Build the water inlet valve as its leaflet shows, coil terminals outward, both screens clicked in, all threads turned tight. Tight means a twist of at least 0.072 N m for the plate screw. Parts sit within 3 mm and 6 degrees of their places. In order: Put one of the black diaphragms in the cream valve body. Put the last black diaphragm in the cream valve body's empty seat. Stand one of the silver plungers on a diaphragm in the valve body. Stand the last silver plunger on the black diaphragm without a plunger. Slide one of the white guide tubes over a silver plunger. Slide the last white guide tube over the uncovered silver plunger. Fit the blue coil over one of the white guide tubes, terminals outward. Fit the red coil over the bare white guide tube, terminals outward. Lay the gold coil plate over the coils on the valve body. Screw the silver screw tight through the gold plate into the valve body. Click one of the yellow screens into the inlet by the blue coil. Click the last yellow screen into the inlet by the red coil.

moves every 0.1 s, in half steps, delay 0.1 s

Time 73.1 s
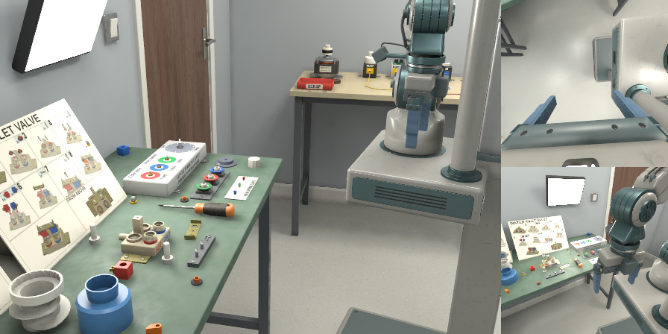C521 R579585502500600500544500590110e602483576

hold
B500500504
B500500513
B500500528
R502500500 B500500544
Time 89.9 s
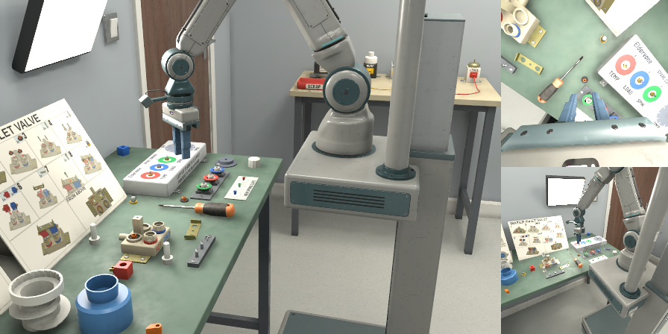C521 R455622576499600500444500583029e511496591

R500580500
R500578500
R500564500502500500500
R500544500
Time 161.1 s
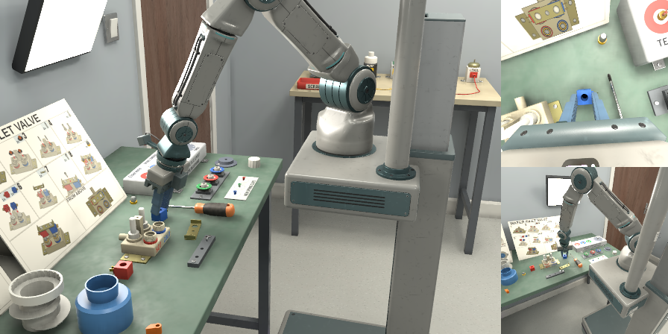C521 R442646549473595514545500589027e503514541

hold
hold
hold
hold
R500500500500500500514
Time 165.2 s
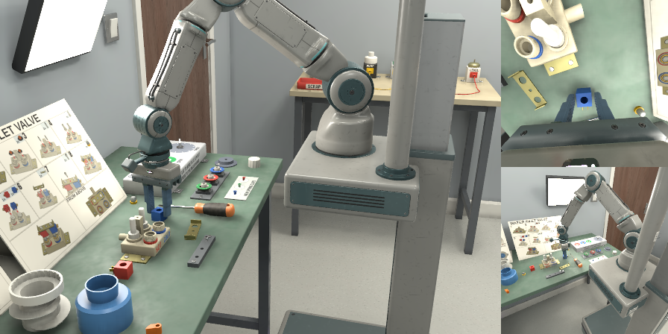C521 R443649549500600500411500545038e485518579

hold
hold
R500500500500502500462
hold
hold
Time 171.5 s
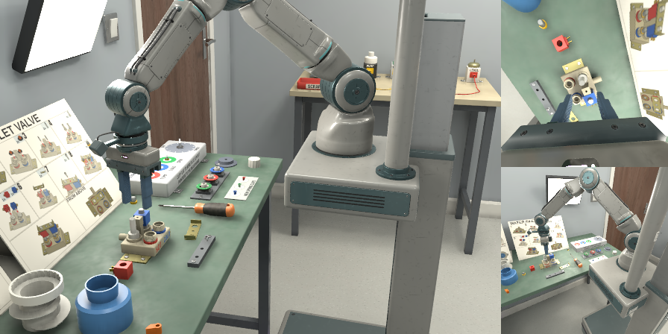C521 R437627514500600500417500556046e490516564

R491514406500586500500
R492524410500588500500
R491536418500586500500
R493540434500584500500
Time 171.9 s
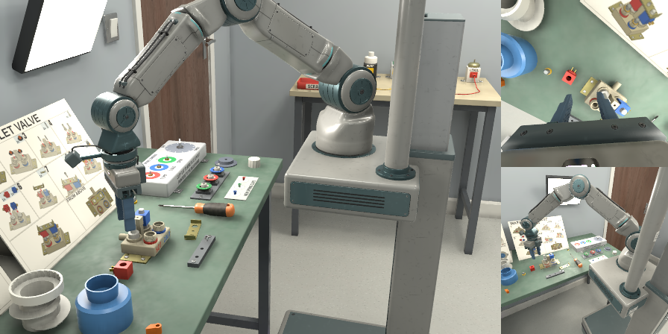C521 R435630496500600500462500593046e490523548

R496544454500576500500
R498542470500566500500e497536466
R498534486500546502500
R497524496500528502500
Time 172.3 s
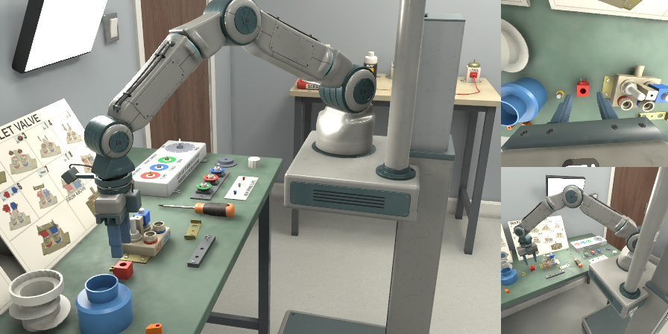C521 R434639487501600501511499599046e490533537

R500514500
hold
R500500500498500500500
R500498500
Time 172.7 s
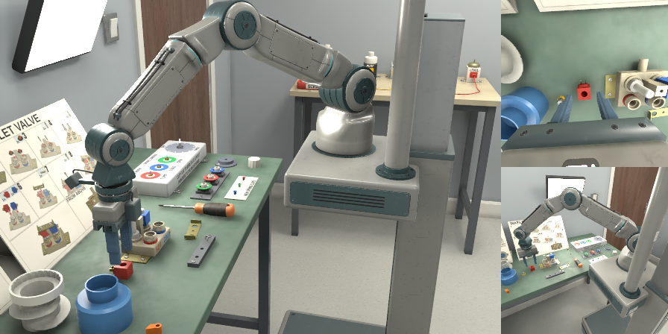C521 R434641487500600501519499598046e490535535

hold
hold
hold
R502508500500500500491
R504518499
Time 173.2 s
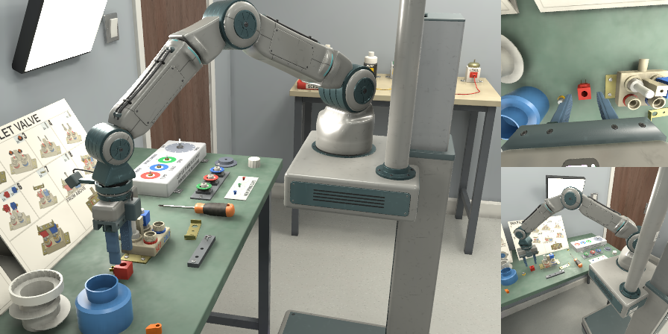C521 R434641487500600500519500598046e490534536

R502526500
R500528500
R500526502
R500522500
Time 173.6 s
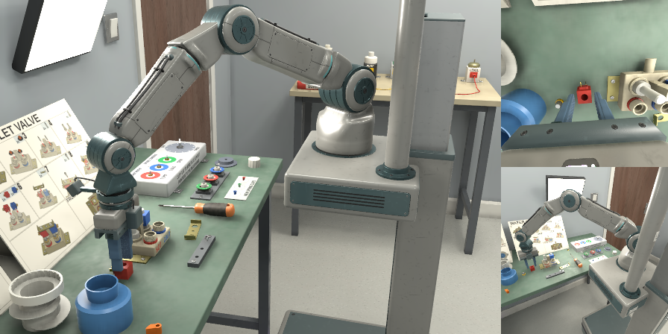C521 R434647487500600500519500598037e489537535

R500516500500502500500
R500512500
hold
hold
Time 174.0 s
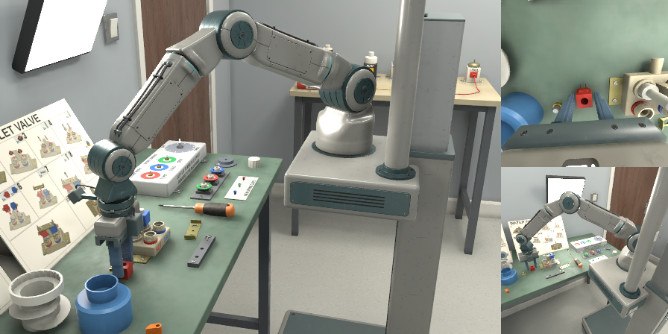C521 R434650487500600500520500598037e488539534

R500498500500500500463
hold
hold
hold
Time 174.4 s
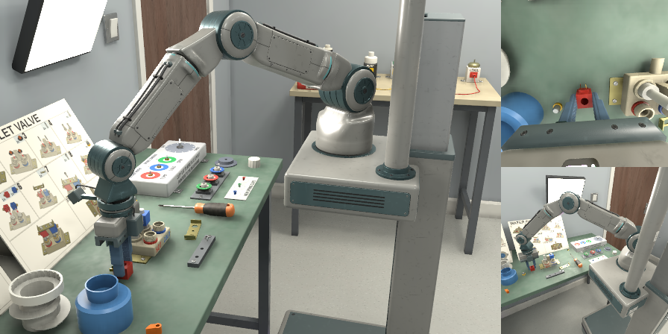C521 R434650487500600500520500598027e488539534

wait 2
R500484502500488500500
R501466504500474500500
R501444510500456500500
R500432516500440500500
R500426530500426500500
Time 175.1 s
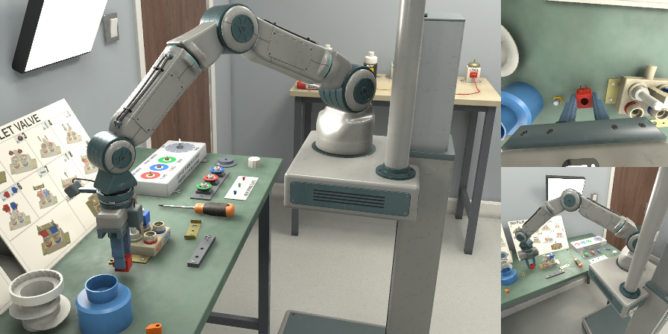C521 R434644487500600500504500600027e489535536

R500430544500418500500
R502440560500414500500
R501452566500412500500
R501468568500412500500
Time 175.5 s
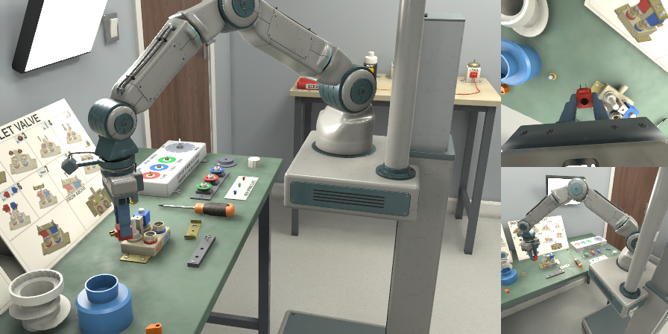C521 R434630495500600500451500587027e489525547

R501482563500416500500
R501496554500424500500
R502504544500434500500
R500512528500452500500
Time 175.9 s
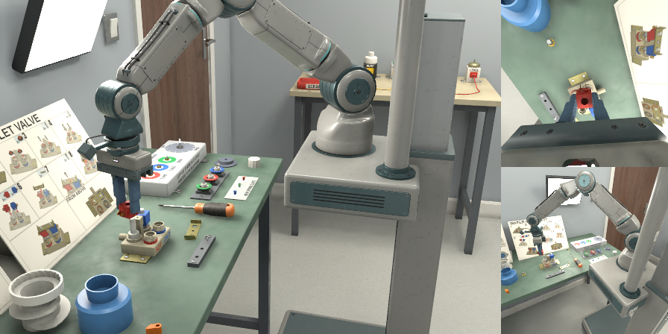C521 R435626508499600500412500547027e488519560

R500514512500472500500
R500510502502488500500
R500504500
hold
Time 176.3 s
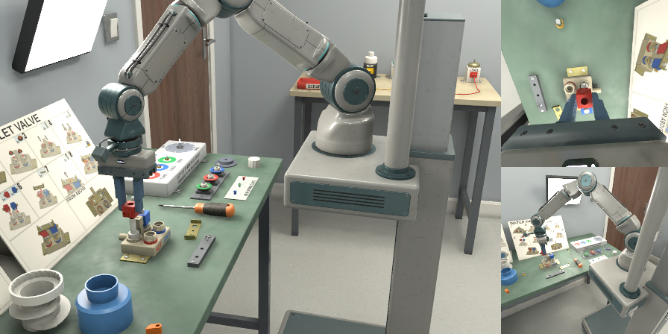C521 R435628512500600500403500524027e487520563

hold
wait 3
R502502500
R504504499
R504506499
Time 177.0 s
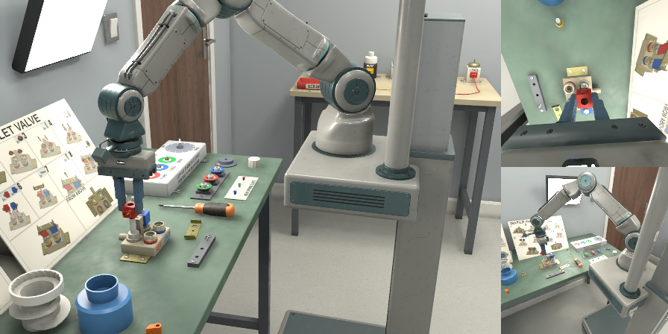C521 R435628512500600500403499524027e487520563

R502510500
R500512500
R500512500
R500510500
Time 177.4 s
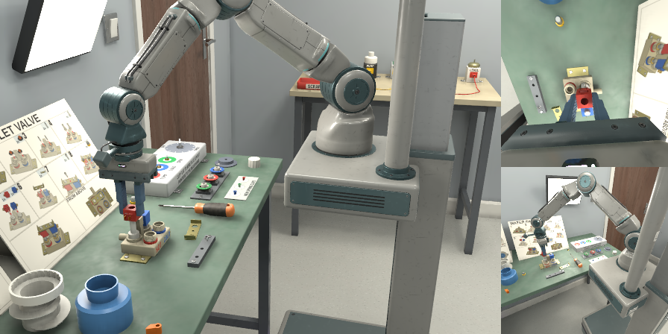C521 R435630511500600501403500524027e486521563

R500512500498498500500
R500512500
R500512502
R500512502
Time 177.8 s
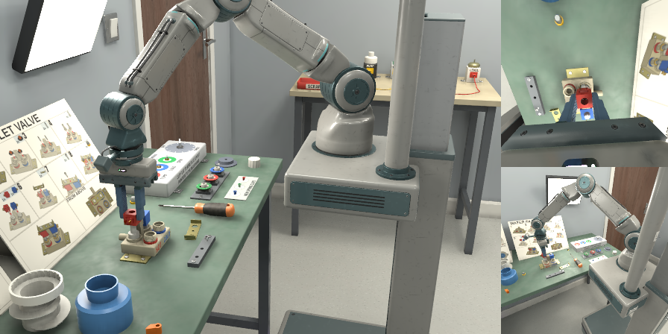C521 R435633511500600500403500523027e485522563

R500512500
R500512500
R500512500
R500512500
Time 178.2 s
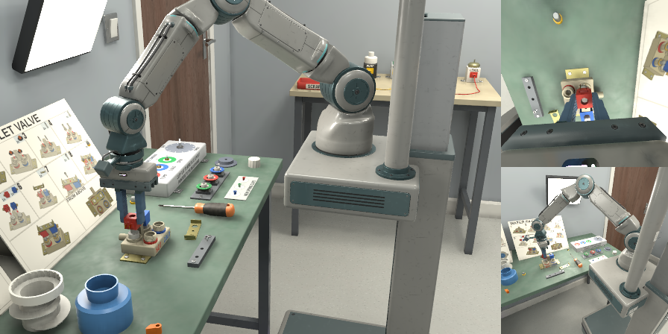C521 R435635511500600500403500523027e484523562

R500512500
R500510500
R500512502
R500510500
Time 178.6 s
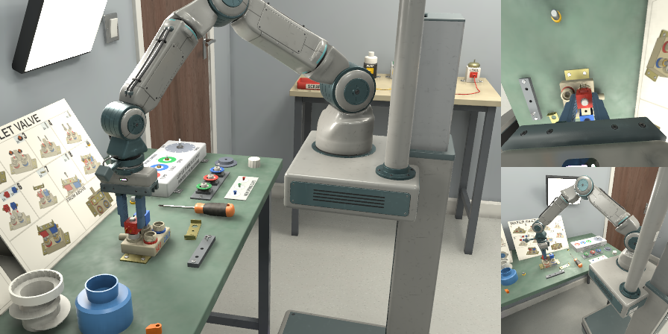C521 R435638511500600500403500523027e484524562

R500506500
hold
hold
R500502500500500500519
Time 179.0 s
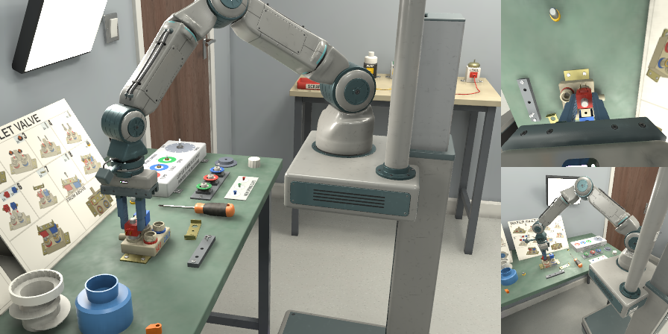C521 R435639511499600500403500523027e483525561

hold
hold
hold
hold
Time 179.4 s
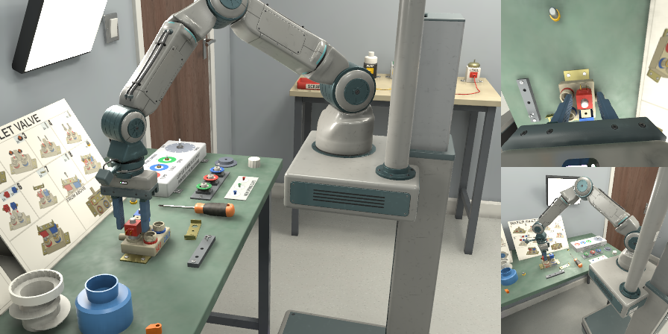C521 R435639511499600500403500523046e483525561

hold
R500476500
R502454502500504500500
R511440509500518500500
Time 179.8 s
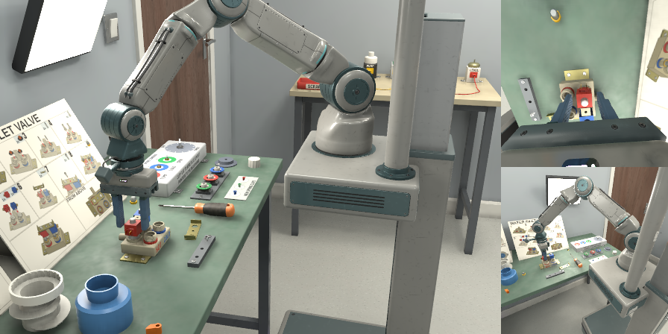C521 R435636511499600500403500523046e484525561

R525446521502536498500
R550458540502558498500
R576474554500574500540
R590496566500586500540
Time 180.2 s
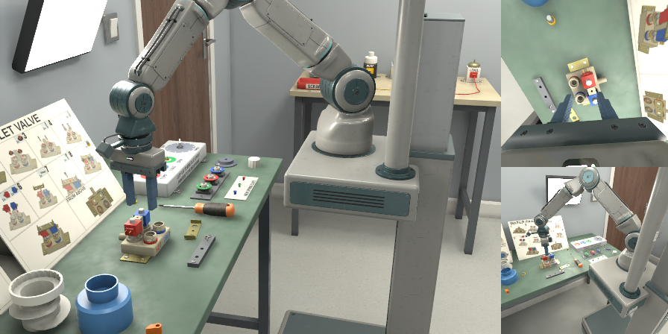C521 R442627517500600500414500551046e490515564

R592516566500590500540
R581542561502594498519
R570558551502592498500
R547566536500586498500
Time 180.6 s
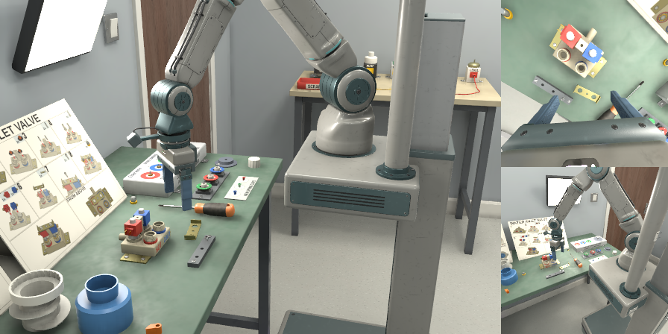C521 R459631529500600500460500592098e502504564

R529562520500574500500
R513548508500552500500
R506534503500532500500
R500518502500516500500
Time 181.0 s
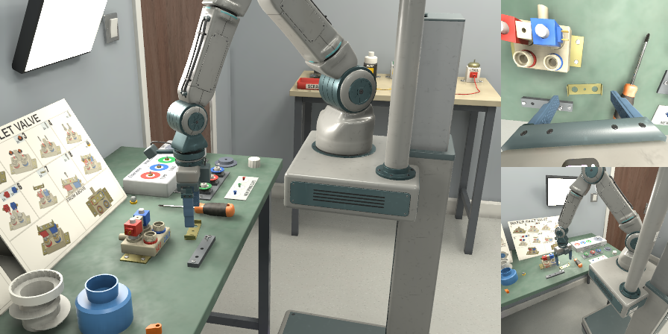C521 R465643533500600500505500600098e501507558

hold
hold
hold
hold
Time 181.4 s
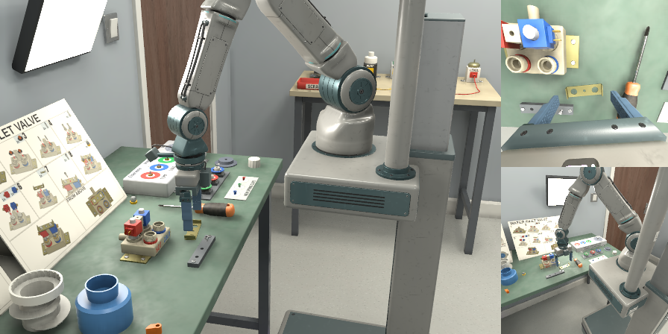C521 R465644533500600500509500600098e500508556

R500510500500500500491
R500522500
R500530500
R498528500
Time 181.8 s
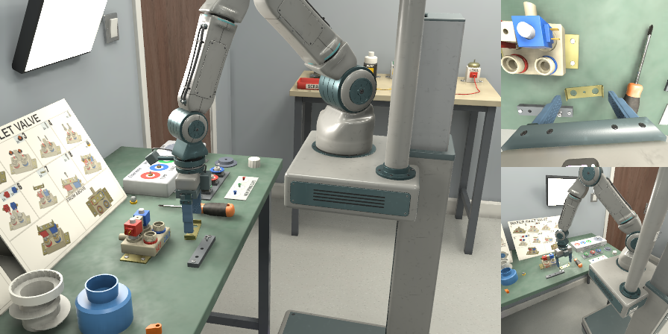C521 R465647533500600500509500600089e499509556

R500522500
R500514500
R500508500
R500502500
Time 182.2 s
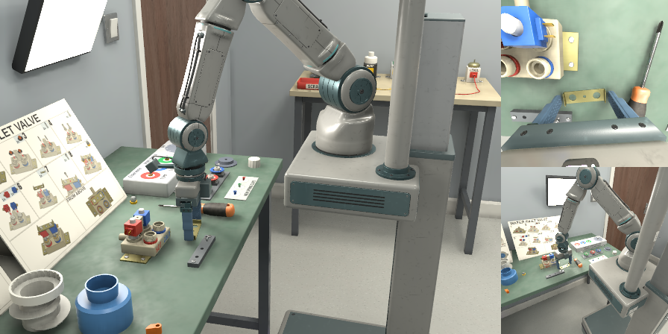C521 R465651533500600500509500600089e497512554

hold
R502500500500498500460
R500500500500498500460
R500500500500500500460
R500500500500500500490
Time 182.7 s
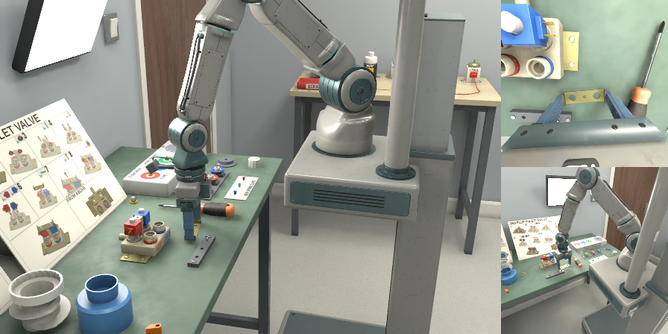C521 R465651533500600500509500600079e497513554

R500500500500500500490
R500500500500500500490
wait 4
R500476500
R498450500
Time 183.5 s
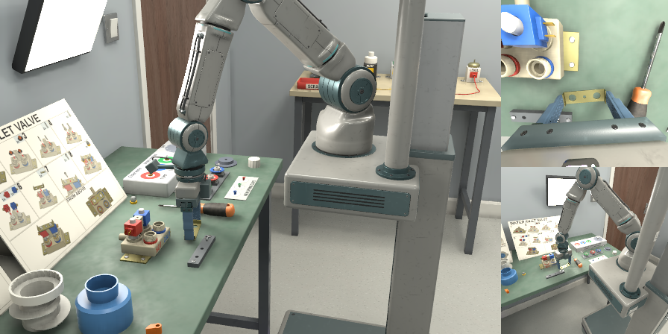C521 R465651533500600500509500600079e496513554

R489420495500502500500
R476406487500506500500e539458533
R448410471500508500500
R426428460500510500500
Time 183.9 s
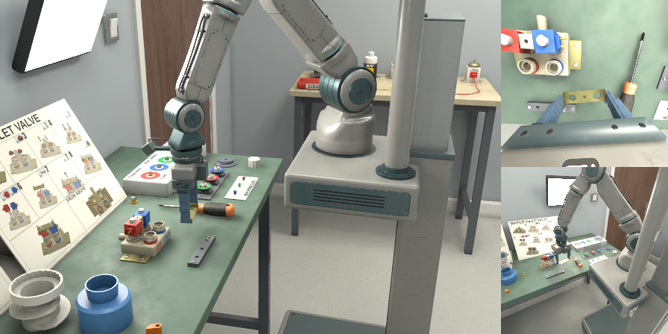C521 R462638532500600500511500599079e503505558

R409452452500512498500
R406472448500514498500
R417490455500512500500
R434504463500510502500
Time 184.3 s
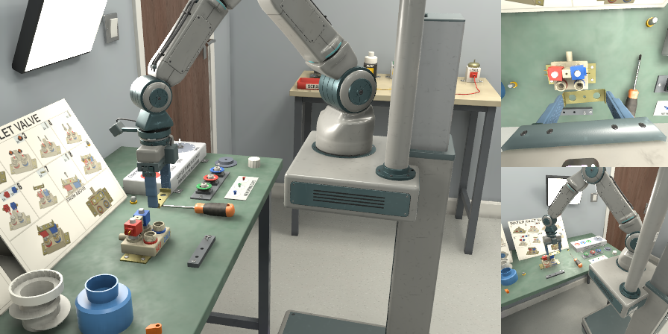C521 R446626523501600500519500598079e500508558

R459516477
R478520489500504502500
R494514499
hold
